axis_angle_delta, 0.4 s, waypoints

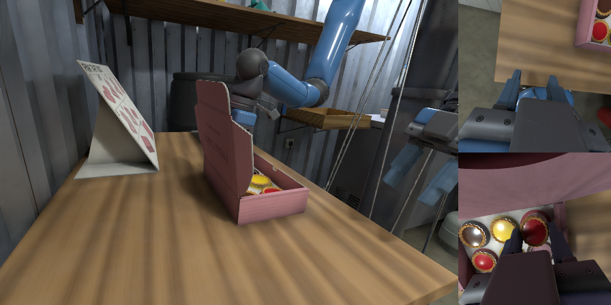R 568 -132 882, 21 -3 -98, -17 -99 -1, 46. L 422 190 925, 40 -16 -90, -21 -98 8, 45. Base. Camera 834 295 1068, -51 -80 -32, -85 52 7

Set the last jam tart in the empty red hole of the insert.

right position: -0.1 0.0 -3.3; rotation: -0.60 0.57 0.56 0.5; gripper: 4.5
left position: 0.0 0.0 0.1; rotation: -0.03 -0.96 0.26 0.6
base: 0.0 0.0 0.0
